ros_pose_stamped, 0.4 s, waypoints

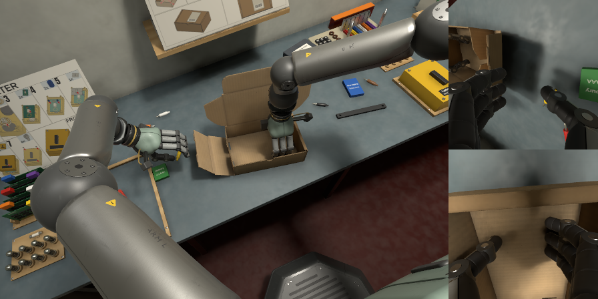R 568 -23 20, -1 0 -100, -98 21 1, 59, tips 0 -39 145, 23 37 146, 0 37 146, -23 37 146. L 631 295 91, -13 -57 -81, 17 79 -59, 47, tips 0 34 145, 23 -32 147, 0 -32 146, -23 -31 147. Base. Camera 179 243 763, 51 -11 -85, -38 -92 -11
right_pose: {position: {x: 0.5685, y: -0.0234, z: 0.0203}, orientation: {x: 0.629, y: -0.777, z: -0.002, w: 0.002}}
right_gripper: {position: 0.0585}
right_thumb: {thumb_x: 0.0000, thumb_y: -0.0389, thumb_z: 0.1449}
right_index: {index_x: 0.0230, index_y: 0.0373, index_z: 0.1465}
right_middle: {middle_x: 0.0000, middle_y: 0.0373, middle_z: 0.1465}
right_ring: {ring_x: -0.0230, ring_y: 0.0373, ring_z: 0.1465}
left_pose: {position: {x: 0.6308, y: 0.2949, z: 0.0912}, orientation: {x: -0.102, y: -0.946, z: 0.307, w: 0.035}}
left_gripper: {position: 0.0475}
left_thumb: {thumb_x: 0.0000, thumb_y: 0.0337, thumb_z: 0.1451}
left_index: {index_x: 0.0230, index_y: -0.0317, index_z: 0.1469}
left_middle: {middle_x: 0.0000, middle_y: -0.0315, middle_z: 0.1463}
left_ring: {ring_x: -0.0230, ring_y: -0.0315, ring_z: 0.1467}
base: {forward: 0.0000, left: 0.0000, turn_left: 0.000}

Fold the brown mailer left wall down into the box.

right_pose: {position: {x: 0.5659, y: -0.0228, z: 0.0046}, orientation: {x: 0.629, y: -0.778, z: 0.004, w: -0.001}}
right_gripper: {position: 0.0627}
right_thumb: {thumb_x: 0.0000, thumb_y: -0.0398, thumb_z: 0.1451}
right_index: {index_x: 0.0230, index_y: 0.0393, index_z: 0.1475}
right_middle: {middle_x: 0.0000, middle_y: 0.0409, middle_z: 0.1475}
right_ring: {ring_x: -0.0230, ring_y: 0.0393, ring_z: 0.1485}
left_pose: {position: {x: 0.6239, y: 0.2861, z: 0.0724}, orientation: {x: -0.100, y: -0.945, z: 0.308, w: 0.039}}
left_gripper: {position: 0.0449}
left_thumb: {thumb_x: 0.0000, thumb_y: 0.0327, thumb_z: 0.1452}
left_index: {index_x: 0.0230, index_y: -0.0310, index_z: 0.1470}
left_middle: {middle_x: 0.0000, middle_y: -0.0308, middle_z: 0.1468}
left_ring: {ring_x: -0.0230, ring_y: -0.0306, ring_z: 0.1466}
